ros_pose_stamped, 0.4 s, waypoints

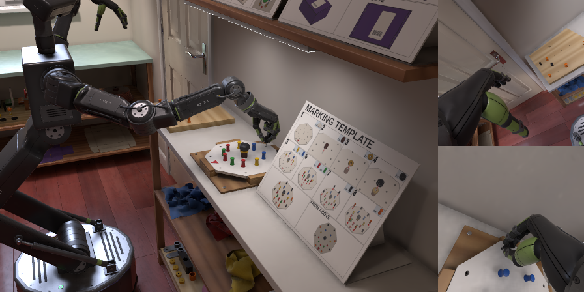R 654 -517 65, 7 -3 -100, 97 -21 8, 3, tips 15 37 124, 24 54 126, 5 56 125, -10 43 56, -22 42 51. L 288 175 343, 0 0 -100, -100 0 0, 96, tips 15 12 123, 21 -106 124, 4 -106 125, -13 -107 122, -28 -104 102. Base. Camera -25 -1737 685, 35 84 -42, 92 -38 0
right_pose: {position: {x: 0.6542, y: -0.5173, z: 0.0649}, orientation: {x: 0.777, y: 0.628, z: 0.019, w: 0.033}}
right_gripper: {position: 0.0029}
right_thumb: {thumb_x: 0.0148, thumb_y: 0.0368, thumb_z: 0.1236}
right_index: {index_x: 0.0242, index_y: 0.0539, index_z: 0.1255}
right_middle: {middle_x: 0.0055, middle_y: 0.0555, middle_z: 0.1248}
right_ring: {ring_x: -0.0099, ring_y: 0.0431, ring_z: 0.0555}
right_little: {little_x: -0.0218, little_y: 0.0418, little_z: 0.0507}
left_pose: {position: {x: 0.2878, y: 0.1747, z: 0.3430}, orientation: {x: 0.707, y: -0.707, z: -0.001, w: 0.000}}
left_gripper: {position: 0.0960}
left_thumb: {thumb_x: 0.0150, thumb_y: 0.0120, thumb_z: 0.1231}
left_index: {index_x: 0.0211, index_y: -0.1056, index_z: 0.1242}
left_middle: {middle_x: 0.0040, middle_y: -0.1062, middle_z: 0.1253}
left_ring: {ring_x: -0.0126, ring_y: -0.1069, ring_z: 0.1215}
left_little: {little_x: -0.0281, little_y: -0.1044, little_z: 0.1022}
base: {forward: 0.0000, left: 0.0000, turn_left: 0.000}

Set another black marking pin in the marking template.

right_pose: {position: {x: 0.6537, y: -0.5163, z: 0.0495}, orientation: {x: 0.775, y: 0.630, z: 0.020, w: 0.034}}
right_gripper: {position: 0.0000}
right_thumb: {thumb_x: 0.0169, thumb_y: 0.0544, thumb_z: 0.1167}
right_index: {index_x: 0.0217, index_y: 0.0444, index_z: 0.1218}
right_middle: {middle_x: 0.0053, middle_y: 0.0470, middle_z: 0.1204}
right_ring: {ring_x: -0.0101, ring_y: 0.0434, ring_z: 0.0554}
right_little: {little_x: -0.0214, little_y: 0.0418, little_z: 0.0506}
left_pose: {position: {x: 0.2880, y: 0.1748, z: 0.3430}, orientation: {x: 0.707, y: -0.707, z: 0.000, w: 0.000}}
base: {forward: -0.0002, left: 0.0001, turn_left: 0.000}
